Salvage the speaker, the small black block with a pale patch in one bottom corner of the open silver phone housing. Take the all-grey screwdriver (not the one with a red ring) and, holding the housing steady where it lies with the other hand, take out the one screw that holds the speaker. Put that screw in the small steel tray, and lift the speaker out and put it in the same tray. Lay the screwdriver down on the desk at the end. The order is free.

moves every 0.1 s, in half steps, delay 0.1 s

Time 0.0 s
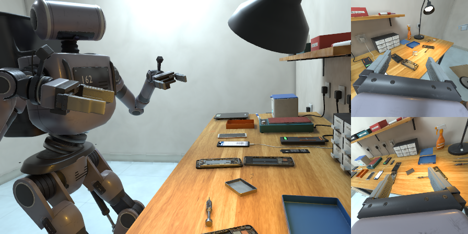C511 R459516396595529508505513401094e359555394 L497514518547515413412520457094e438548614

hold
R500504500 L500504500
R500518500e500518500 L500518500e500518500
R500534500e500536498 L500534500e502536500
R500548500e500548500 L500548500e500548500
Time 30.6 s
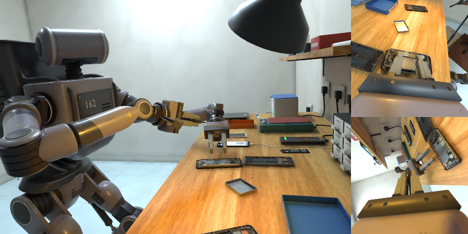C511 R512543455576531558474595484013e415536377 L529576462488550414401500514036e482558556

R498506502
R498502500500500502500
hold
R500498500
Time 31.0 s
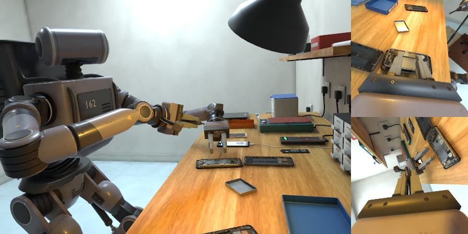C511 R512545455575530559473595485013e415536377 L529576462488550414401500514036e482558556

L500500500500500500492
R502502500497502508500 L502504498
R506510499492504523500 L505510495
R511514498491506533500 L506514491
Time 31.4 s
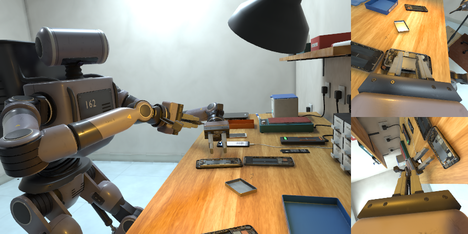C511 R512545455575533558471594484013e416536377 L529576462488550414401500514036e482558556

R511514496490506537500 L506514491
R507514495490506537500 L503514492
R507512497488506537500 L503516496
R507514497488506537500 L500514500
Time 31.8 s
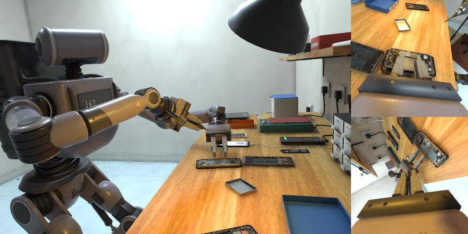C511 R514548454566554552448583479013e422530381 L530579461488550414401500515028e482558553

R507512497488506537500
R507512495488506537500 L500502500
R507510497488506537500
R505512497488506537500
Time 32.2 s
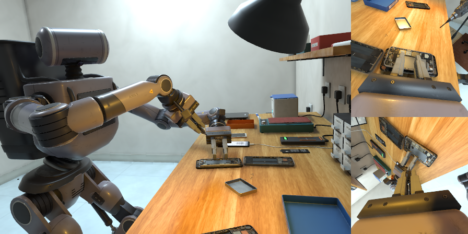C511 R515550454551574544428564476013e430524387 L530581461488550414401500514028e481558553

R505512497488506537500
R505510497488506537500
R503508496488506537500
R503510496488506537500
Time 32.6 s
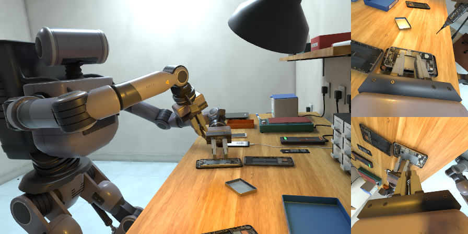C511 R516553453531588536412541474013e439519397 L530581460488550414401500514028e481558553

R503510496488506537500
R500512498488506537500
R498510500488508535500
R503524507492506527500
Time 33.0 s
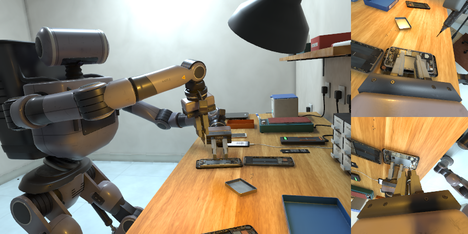C511 R517555452507596527404514476013e447515411 L530581461488550414401500514028e481558553

R512546516495502515500
R515556519
R512548516
R506530511
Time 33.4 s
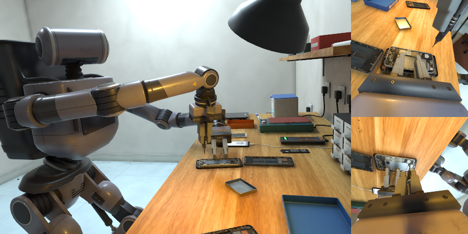C511 R518563455494597523403500478013e452517425 L530581461488550414401500514028e481558553

hold
hold
hold
L500502500
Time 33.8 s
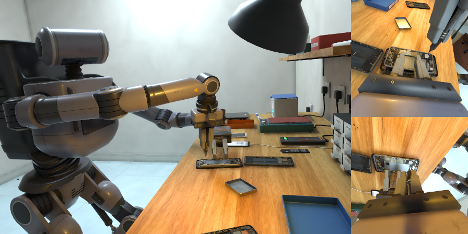C511 R519567456495597523402500478013e452519427 L530581461488550414401500514028e481558553

L500506500
L500508500
L500510500
L500510500
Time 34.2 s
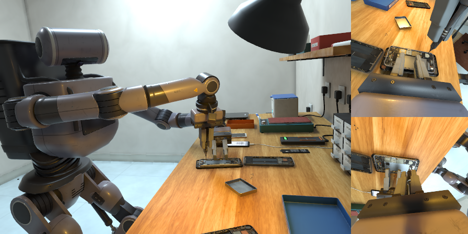C511 R519566456495597523402500478013e452519426 L530582461488550414401500514028e481559553

L500510500
L500510500
L500514500
hold
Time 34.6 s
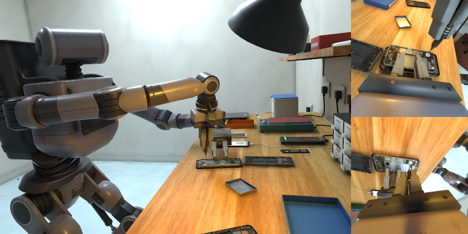C511 R519566456495597523402500478013e452519426 L530583460488549414401500515028e481559553

L500514502
hold
hold
hold
hold
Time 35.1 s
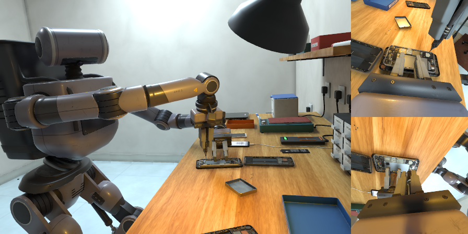C511 R519566456495597523402500478013e452519426 L530583460488549414401501515028e481559553

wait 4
R500502500500530500500
R500504502498558500500e490498452
R498506500500570500500
R498504502500570500500
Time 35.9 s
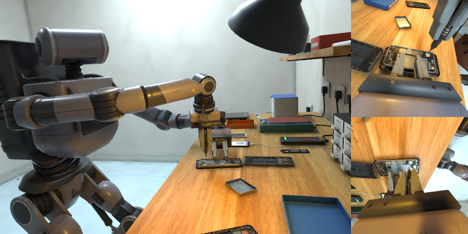C511 R519567457501597523400501504013e451520421 L530583460488549414401501515028e481559553

R500506500500572500500
R500506502500572500500e488490472
R499506504500572500500
R499504504500572500500
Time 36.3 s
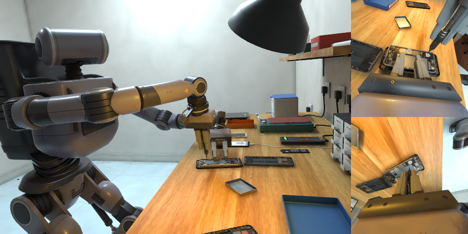C511 R518568457512597519415501552013e448519413 L530583460488549413401501515028e481559553

R501504504500572500500
R502504502500572500500
R501504504500572500500
R501504504500566500500
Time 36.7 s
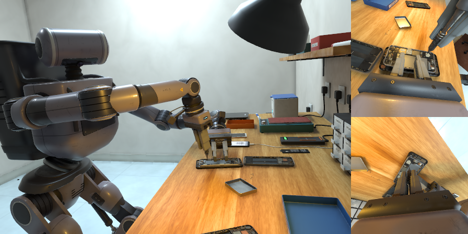C511 R518569458520597511451500587013e447517412 L530583460488549414401501515028e481560553

R502504502500542500500
hold
R500500500500504500500
hold
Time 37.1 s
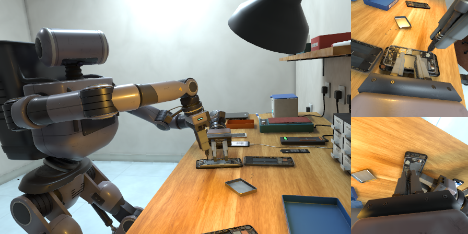C511 R518569458522597505475501597013e448517413 L530583460488549414401501515028e481560553

R502500500
hold
hold
hold
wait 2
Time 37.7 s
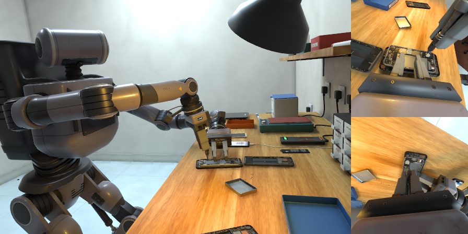C511 R518569458522597505475501597013e448517413 L530583460488549414401501515028e481560553

R500502498
hold
hold
R502502500
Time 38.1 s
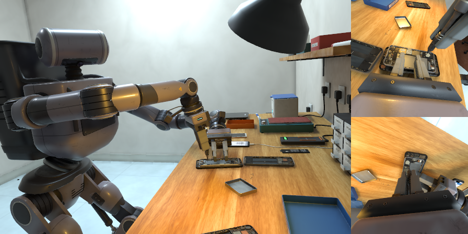C511 R518569458522597505475501597013e448517413 L530583460488549414401501515028e481560553

hold
R502502502500516500500e499488504
R502500502500542500500
R501498504500562500500
R501500504500570500500
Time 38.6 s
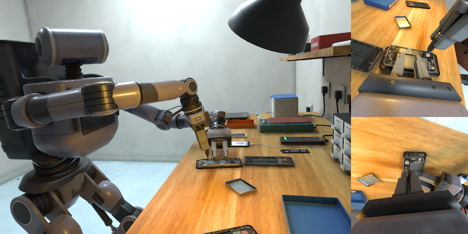C511 R518569459523597501494500600013e448515414 L530583460488549414401501515028e481559553

R501500504500572500500
R501500504500572500500
R504500503500572500500
R504500503500572500500e509494542
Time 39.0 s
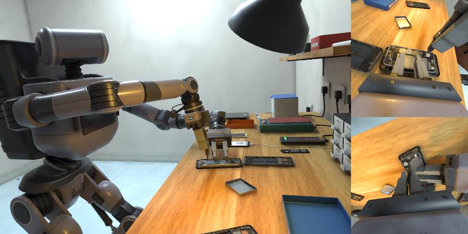C511 R519569460520597490544500590013e450514420 L530583460488549414401501515028e481559553

R504502503500572500500
R503500505498570498500
R506502503498570500500
R506502501500572500500
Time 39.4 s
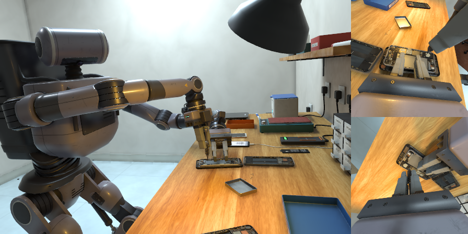C511 R519569460513597481583500556013e452514430 L530583460488549414401501515028e481559553

R504502501500556500500
R500500500500528498500
R500500500
R502500498500500500500
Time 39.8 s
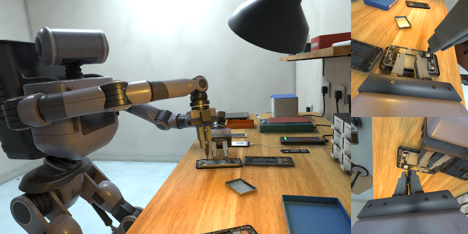C511 R520569460506597478596500527013e453516438 L530583460488549414401501515028e481559553

hold
hold
R500502500
R500504500
R502508498
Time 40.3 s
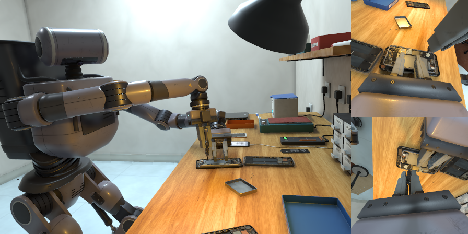C511 R520569460506597478596501527013e453516439 L530583460488549414401501515028e481559553

R503510496
R502510498
R500506500
hold
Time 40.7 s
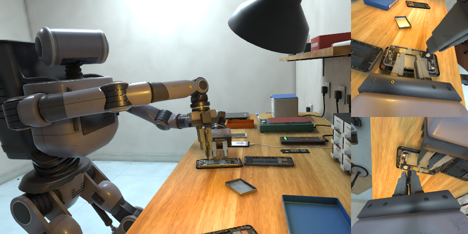C511 R520571460506597478596500527013e453517438 L530583460488549414401501515028e481559553

hold
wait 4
R500502500
R500504500
R500506500
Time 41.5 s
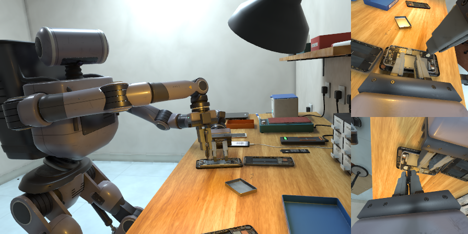C511 R520571460506597478596500527013e453517438 L530583460488549414401501515028e481559553

hold
R502504500
hold
hold
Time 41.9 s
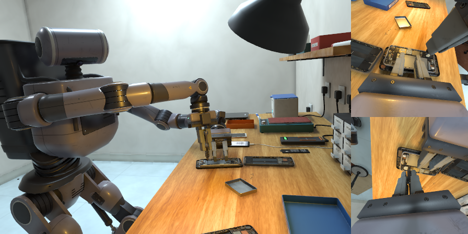C511 R520571460506597478596500527013e453517438 L530583460488549414401501515028e481559553

hold
R502506500
R502506498
R502506498500494500500
R501506496502484500500
R501506496502476500500
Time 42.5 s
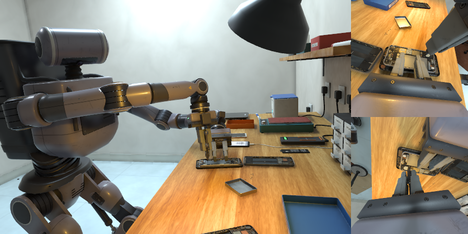C511 R520571460506597478595501530013e453517438 L530583460488549414401501515028e481559553

R500506498500472500500
R500506500498478500500
R502506498500488500500
hold
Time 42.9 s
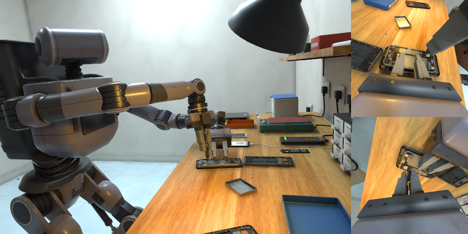C511 R519571460510597479589500545013e453517434 L530583460488549414401501515028e481559553

R502506498
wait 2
R502502498
R502500498500502500500
R502500498500510500500
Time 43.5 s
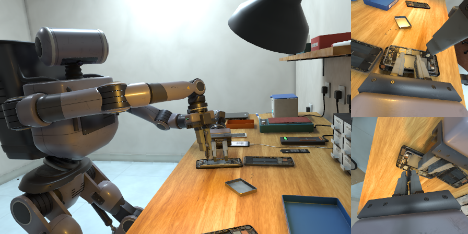C511 R519571460510597480589500545013e453517433 L530583460488549414401501515028e481559553

R502500500500520500500
R502500502500526500500
R502500500500526500500
R502502500500518500500
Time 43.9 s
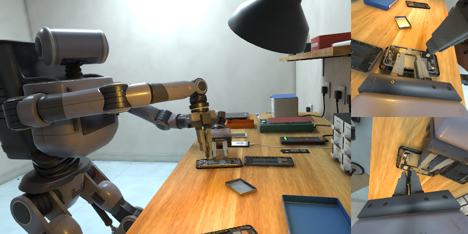C511 R520571460507597479595500532013e453517436 L530583460488549414401501515028e481559553

hold
hold
hold
R502504500
R502506500
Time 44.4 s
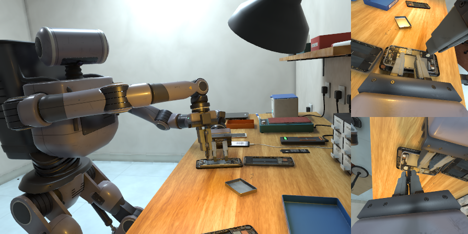C511 R520571460506597478596500527013e453518438 L530583460488549414401501515028e481559553

hold
R500506500500492500500
R498506500500460500500
R498506498500426502500
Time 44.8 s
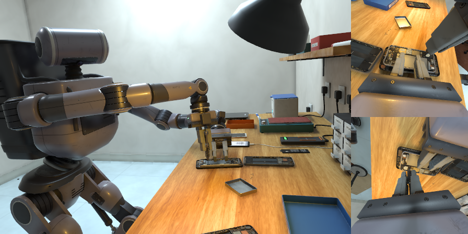C511 R520571460507597478595500531013e453518438 L530583460488549414401501515028e481559553

R497506495502408502500e492494434
R497506495502404502500
R499506494502404502500
R499506496500404502500e486502449
